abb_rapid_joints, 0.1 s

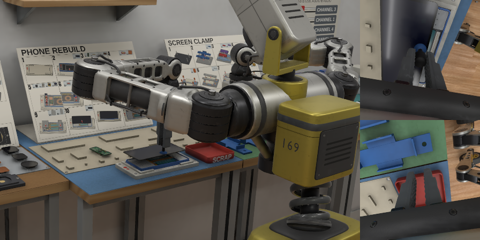R joints 106 55 -101 120 -80 88 -24, 376 -207 90, 0 0 -100, -100 5 0, 14. L joints 97 26 -94 106 96 -87 -13, 397 55 71, 0 0 -100, -100 5 0, 16. Torso joints 347. Base. Camera -825 1048 602, 73 -62 -28, -64 -77 6
T_ROB_R: MoveAbsJ [106.4,55.2,-100.9,119.5,-80.5,87.7,-24.1], vmax, fine, tool0;
T_ROB_R: g_MoveTo 13.9;
T_ROB_L: MoveAbsJ [97.3,25.9,-94.3,105.7,96.0,-87.1,-13.3], vmax, fine, tool0;
T_ROB_L: g_MoveTo 16.5;
Set_torso [346.7];
Set_base [0.0,0.0,0.0];

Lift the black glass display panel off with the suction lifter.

T_ROB_L: MoveAbsJ [96.5,21.2,-93.7,92.9,95.7,-88.1,-21.2], vmax, fine, tool0;
T_ROB_L: g_MoveTo 0.0;
Set_base [-0.1,0.0,0.0];
